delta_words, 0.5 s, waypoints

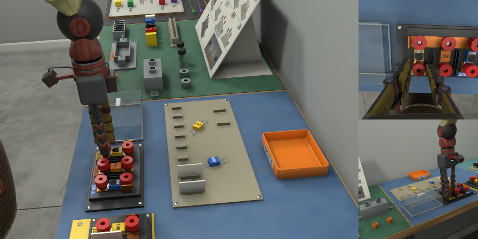R -189 524 676, 0 100 0, 16 0 -99, 31. Camera 583, -2 57 82, 100 4 0

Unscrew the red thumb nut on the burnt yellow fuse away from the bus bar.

R right 0 cw 67
